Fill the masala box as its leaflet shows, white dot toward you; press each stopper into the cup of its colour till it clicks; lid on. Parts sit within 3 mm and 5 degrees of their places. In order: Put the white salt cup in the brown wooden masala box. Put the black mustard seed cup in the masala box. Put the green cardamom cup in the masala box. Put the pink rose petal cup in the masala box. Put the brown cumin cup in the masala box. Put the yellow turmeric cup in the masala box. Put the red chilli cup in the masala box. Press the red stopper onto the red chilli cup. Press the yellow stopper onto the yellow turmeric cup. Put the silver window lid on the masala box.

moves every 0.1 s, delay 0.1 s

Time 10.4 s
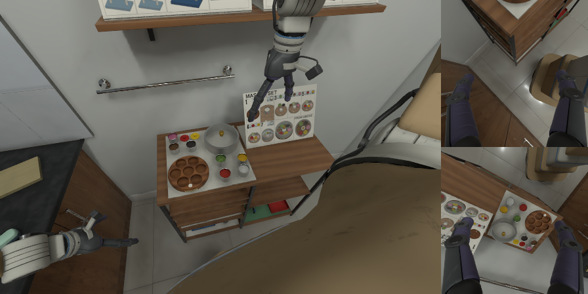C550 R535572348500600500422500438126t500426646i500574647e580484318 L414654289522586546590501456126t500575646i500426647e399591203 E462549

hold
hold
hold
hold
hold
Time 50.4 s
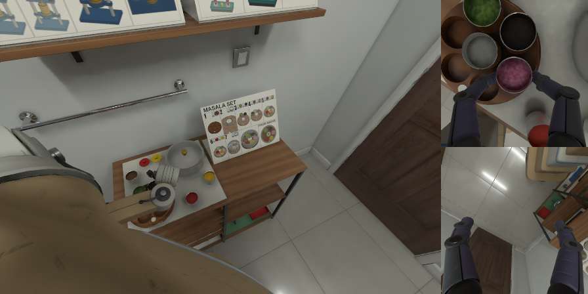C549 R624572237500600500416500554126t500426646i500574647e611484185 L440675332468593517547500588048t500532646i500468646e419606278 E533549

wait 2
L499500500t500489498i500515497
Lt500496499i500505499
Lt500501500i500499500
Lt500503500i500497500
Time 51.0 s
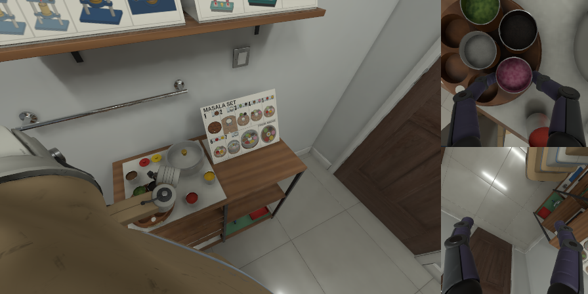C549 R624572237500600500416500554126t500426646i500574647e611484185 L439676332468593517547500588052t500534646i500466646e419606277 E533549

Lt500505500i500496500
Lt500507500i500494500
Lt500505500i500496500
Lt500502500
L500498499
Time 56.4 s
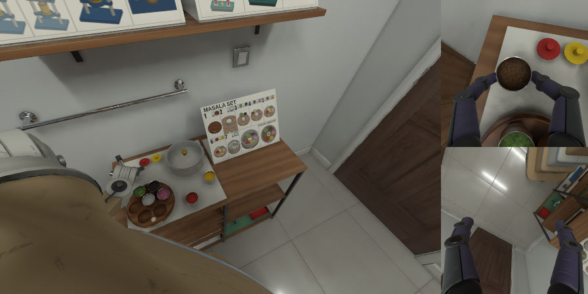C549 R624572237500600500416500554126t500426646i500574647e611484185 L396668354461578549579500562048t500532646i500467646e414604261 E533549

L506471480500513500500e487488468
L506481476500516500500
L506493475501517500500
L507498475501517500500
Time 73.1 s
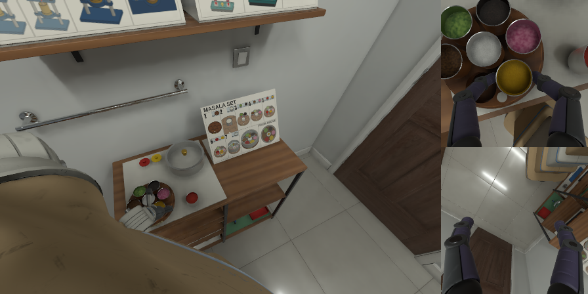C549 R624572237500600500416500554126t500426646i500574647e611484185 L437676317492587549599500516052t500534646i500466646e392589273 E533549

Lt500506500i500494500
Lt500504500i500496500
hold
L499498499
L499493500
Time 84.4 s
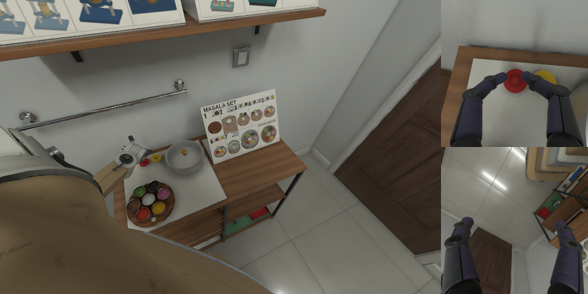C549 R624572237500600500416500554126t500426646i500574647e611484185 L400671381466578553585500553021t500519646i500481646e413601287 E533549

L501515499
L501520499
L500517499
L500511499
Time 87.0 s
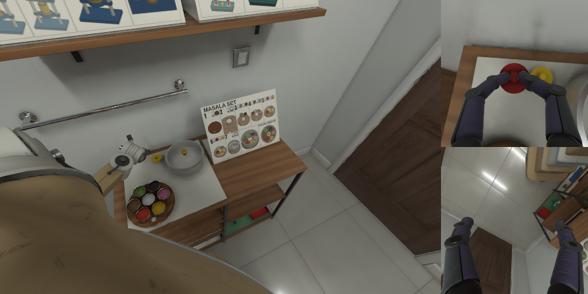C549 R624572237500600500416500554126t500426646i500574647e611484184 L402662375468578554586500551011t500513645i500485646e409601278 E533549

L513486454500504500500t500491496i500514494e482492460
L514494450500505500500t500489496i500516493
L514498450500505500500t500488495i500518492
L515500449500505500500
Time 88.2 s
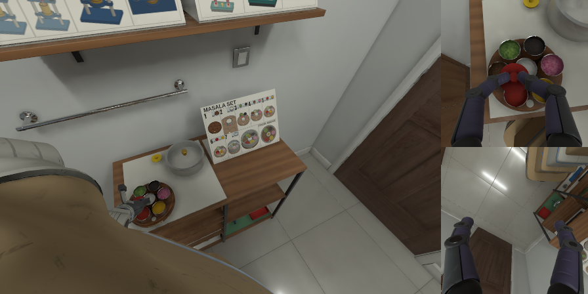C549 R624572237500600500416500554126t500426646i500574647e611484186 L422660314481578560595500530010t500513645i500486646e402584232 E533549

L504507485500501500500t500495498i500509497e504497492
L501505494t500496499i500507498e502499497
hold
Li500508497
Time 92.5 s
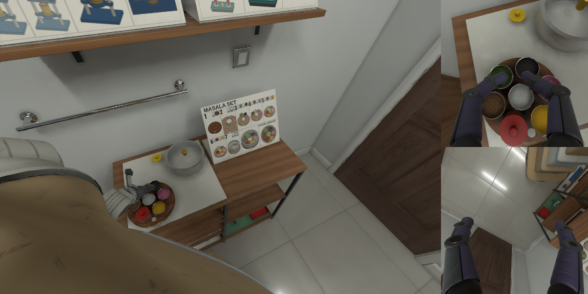C549 R625572237500600500416500554126t500426646i500574647e611484185 L420661339490577563599501516021t500519646i500481646e390585257 E533549

L493498552499508500500e495501541
L493498552499508500500e507510532
L493498552499508499500e512513531
L494499550500508499500e509507538
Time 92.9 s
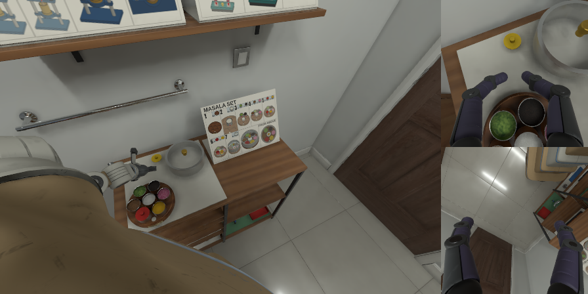C549 R625572237500600500416500554126t500426646i500574647e611484185 L416661363497577563600501504021t500519646i500481646e391588272 E533549

L494499550500508500500
L493500548500508500500
L495511535500506499500
L497523521500503500500
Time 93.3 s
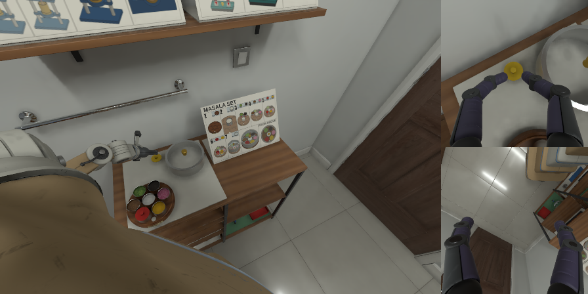C549 R624572237500600500416500554126t500426646i500574647e611484185 L414662385505577563600500493021t500519646i500481646e396589290 E533549

L499522508
L500515500500501500500
L501507497
hold
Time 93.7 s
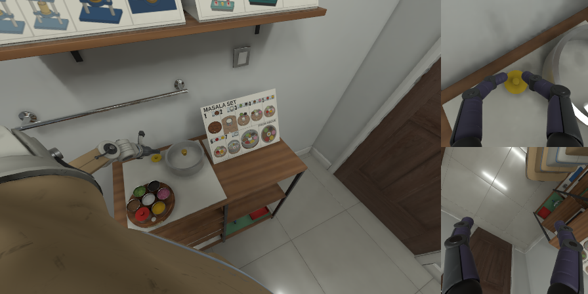C549 R624572237500600500416500554126t500426646i500574647e611484184 L413670388506578563600500490021t500519646i500481646e400591294 E533549

hold
L500499499
hold
L500499499
L500503498
L500508498
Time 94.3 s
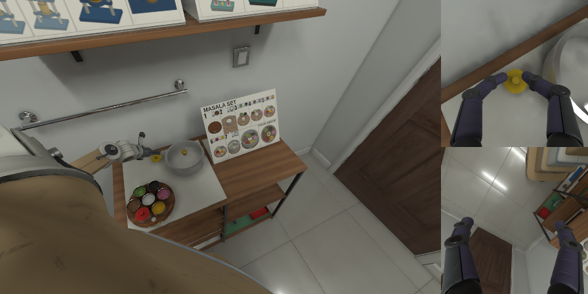C549 R624572237500600500416500554126t500426646i500574647e611484184 L413671388506578563600500490021t500519646i500481646e401591294 E533549

L501515498
L501519498
L500516499
L500511499
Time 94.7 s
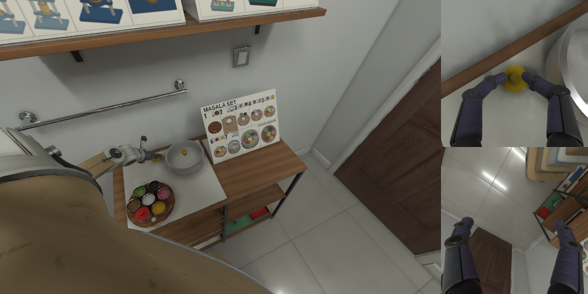C549 R624572237500600500416500554126t500426646i500574647e611484184 L413678388506578563600500490021t500519646i500481646e406594296 E533549

hold
hold
Lt500501500
Lt500495500i500504501
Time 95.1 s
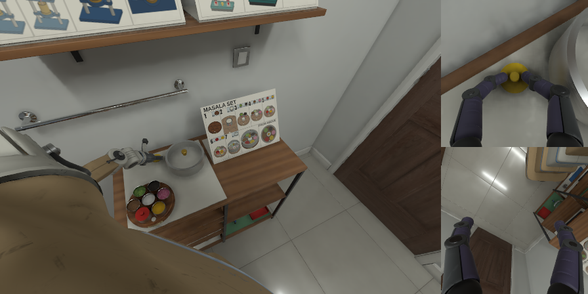C549 R624572237500600500416500554126t500426646i500574647e611484184 L413681388506578563600500490021t500519646i500481646e407594297 E533549

L500499499
Lt500495500i500504500
Lt500495500i500506500
Lt500499500
Lt500496498i500505498
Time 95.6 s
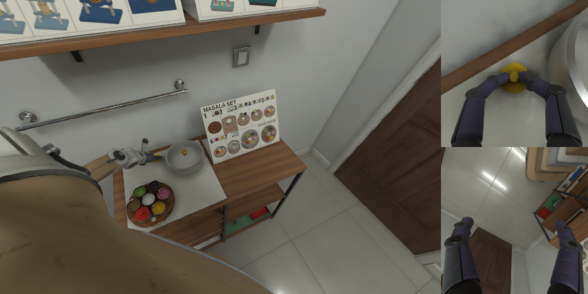C549 R624572237500600500416500554126t500426646i500574647e611484185 L413680388506578563600500490013t500515647i500485648e407594297 E533549

L499500499t500492496i500512494
Lt500486494i500518491
Lt500487495i500517493
Lt500487494i500518492
hold
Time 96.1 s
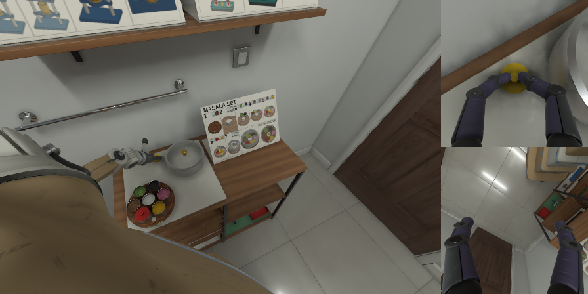C549 R624572237500600500416500554126t500426646i500574647e611484185 L413681388506578563600500490010t500514646i500487646e407594297 E533549

hold
L500493499t500488495i500517492
L500486499i500518492
L501474498t500492497i500513495e482491492
L502464494t500495498i500508497
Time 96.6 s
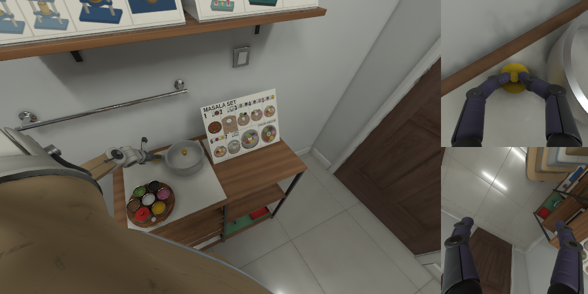C549 R624572237500600500416500554126t500426646i500574647e611484184 L413675387506578563600500490011t500514646i500486646e403592294 E533549

L505460484500499500500t500494498
L508462473500498500500t500492497i500511496
L512473462500498500500t500491497i500513495
L515484454500498500500t500490496i500515494e486495463
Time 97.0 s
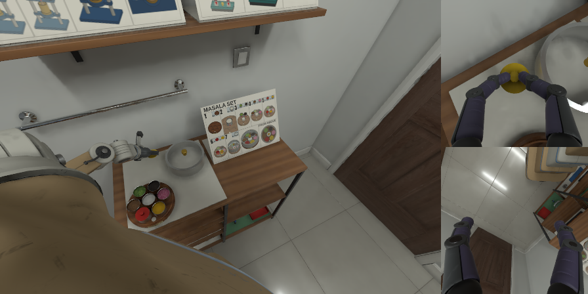C549 R624572237500600500416500554126t500426646i500574647e611484185 L417661376504578563600501493011t500514646i500486646e393588282 E533549

L516493452501498499500t500488495i500517493e491497462
L516498450501498499500t500487495i500518492e496499461
L516500449500497500500
L516499451500497500500
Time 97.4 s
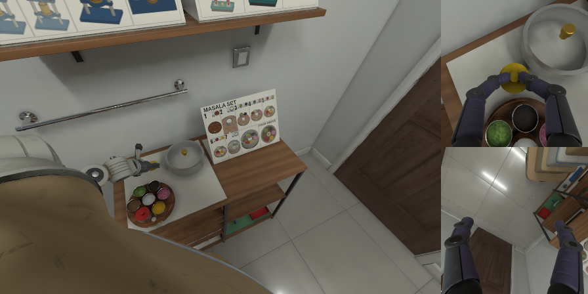C549 R624572237500600500416500554126t500426646i500574647e611484185 L424659356502578563600500496010t500513646i500486646e390587265 E533549

L516499450500497500500
L516500449500497500500
L516500450501497500500
L516500451501498500500
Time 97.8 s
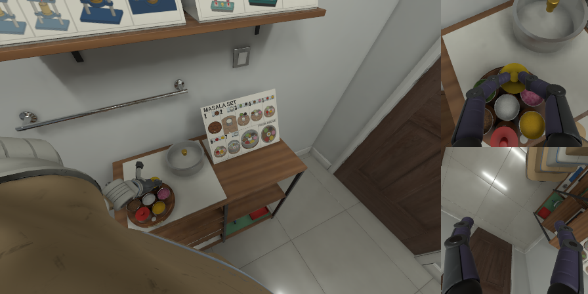C549 R624572237500600500416500554126t500426646i500574647e611484185 L431659334500578563600500500010t500513646i500486646e396588246 E533549

L514502455501498500500e522498460
L511505461501498500500e521497467
L507506474500498501500e516498479
L504506486t500492496i500513495e510500489
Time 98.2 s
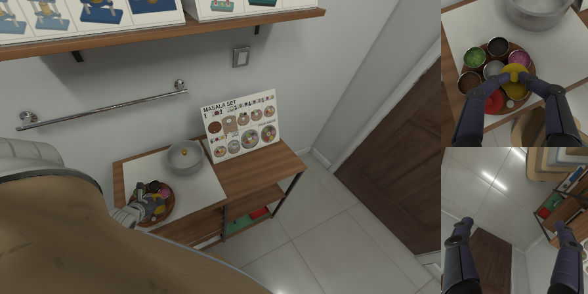C549 R624572238500600500416500554126t500426646i500574647e611484186 L436661318498578563600500503010t500513646i500486646e404586233 E533549

L502504495t500495498i500508497e505501495
L500502499
hold
hold
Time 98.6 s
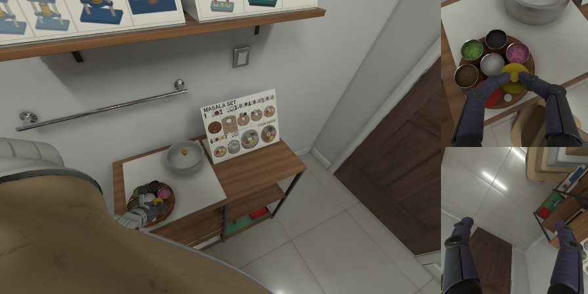C549 R624572237500600500416500554126t500426646i500574647e611484185 L437662317497578563600501504011t500514646i500486646e406587231 E533549

L499505499
L499511499
L499516499
L499519499500500499500
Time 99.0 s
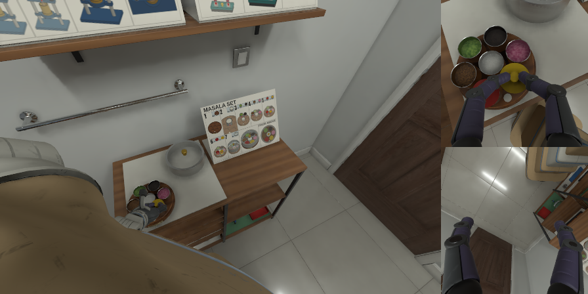C549 R624572237500600500416500554126t500426646i500574647e611484185 L437667317497578563600501504011t500514646i500486646e407588232 E533549

L499515500
L499509500
L498509499t500493497i500510496
Lt500492497i500513495
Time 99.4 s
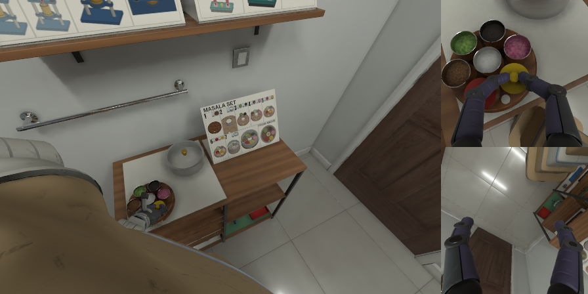C549 R624572238500600500416500554126t500426646i500574647e610484186 L437669318498577564600499504011t500513645i500485646e407589234 E533549

Lt500491497i500515495
Lt500490496i500516494
L498508499t500488495i500519492
L498504499
L498501499t500491497i500514495
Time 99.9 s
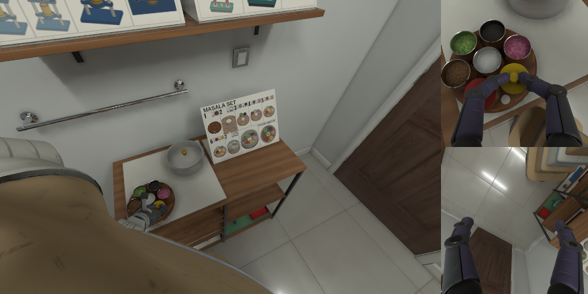C549 R624572238500600500416500554126t500426646i500574647e610484186 L437669318498577564600499504011t500513645i500486645e406589234 E533549

Lt500497499i500505499
Lt500501500i500499500
L499501498t500503500i500496500
Lt500504500i500495500
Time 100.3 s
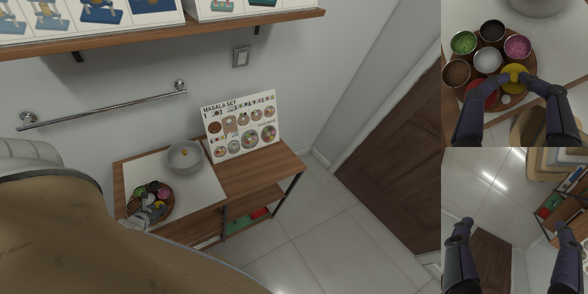C549 R624572237500600500416500554126t500426646i500574647e611484186 L437669317498577563600500504012t500514645i500485646e407589233 E533549

L499501499t500504500
hold
Lt500504501i500497501
L499499499
L499494499t500504501i500496501
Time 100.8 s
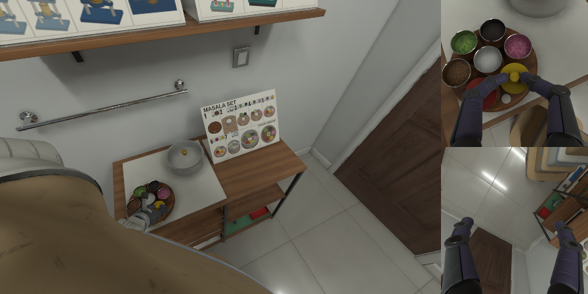C549 R624572237500600500416500554126t500426646i500574647e611484185 L437669317498578563600500504019t500518645i500482645e407589233 E533549

L499487501t500503501
L500475505i500499501
L503467512500501500500t500507501i500493501
L506471527t500508500i500492500
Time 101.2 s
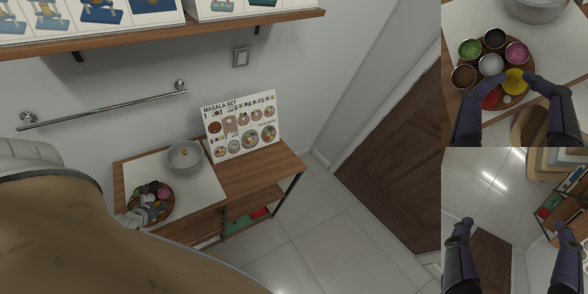C549 R624572237500600500416500554126t500426646i500574647e611484186 L438660319498578563600500503027t500522646i500479647e406587232 E533549

L509480541501502500500t500507500i500493500e498518531
L512489549500503500500e497521543
L512495552500503500500e499521548
L512498552500503500500e502518548
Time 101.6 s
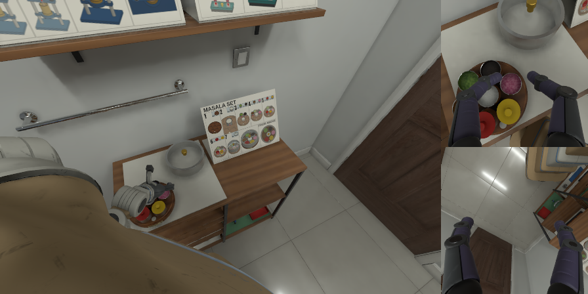C549 R624572237500600500416500554126t500426646i500574647e611484185 L443654340500578563600500499040t500529646i500472646e405596249 E533549

L512498550500503500500e506514546
L512498550500503500500e511513544
L512499549500503499500e517513541
L513499549500503499500e522512540
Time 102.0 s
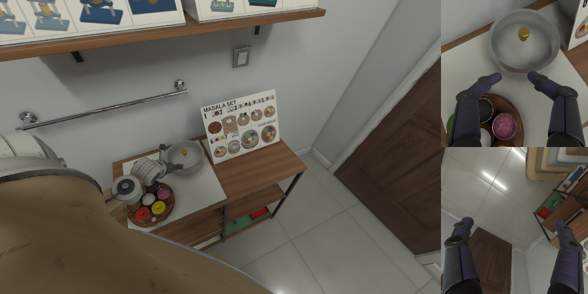C549 R624572237500600500416500554126t500426646i500574647e611484185 L448654362502578563600501495040t500529646i500472646e410602268 E533549

L513499549500503499500e525508541
L512500544500503499500e523504538
L510502539500503500500e520501535
L506505526500502500500e514500525
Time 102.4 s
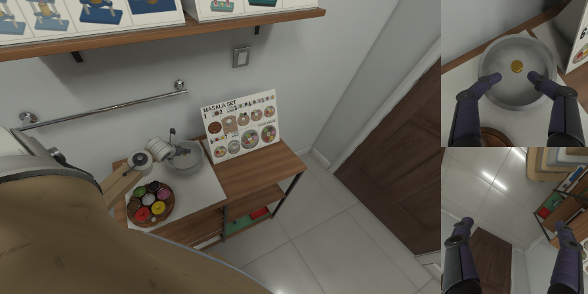C549 R624572237500600500416500554126t500426646i500574647e611484184 L453656382505578563600500491040t500529646i500472646e419604285 E533549

L503505513
L501503505
hold
hold
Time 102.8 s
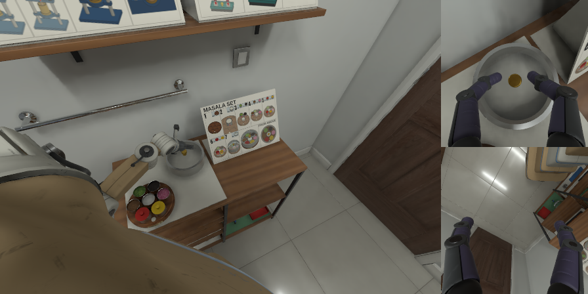C549 R624572237500600500416500554126t500426646i500574647e611484184 L454657386506578563600500491040t500529646i500472646e421604288 E533549

hold
hold
hold
L500498498
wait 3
